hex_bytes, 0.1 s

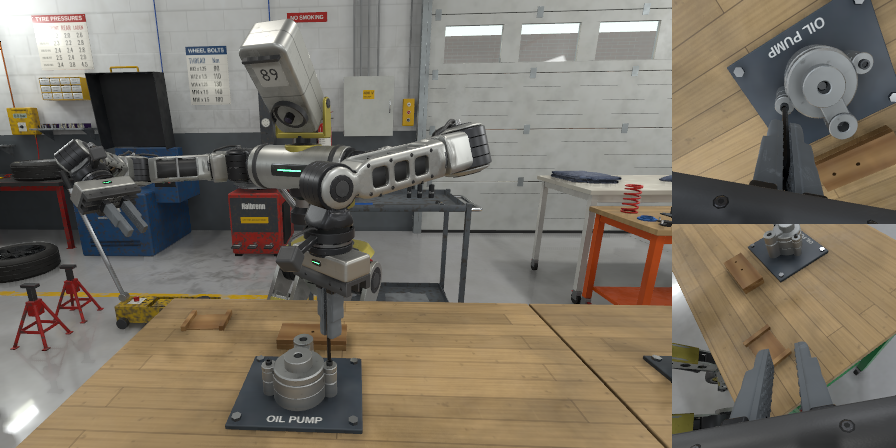R -407 191 714, 68 64 -36, -47 0 -88, 21. L -11 283 483, 0 100 0, -69 0 72, 5. Base. Camera 404, 0 26 97, 100 1 0

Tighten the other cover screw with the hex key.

800800800800800800D037FE8097FF7FE802563FFF800800800
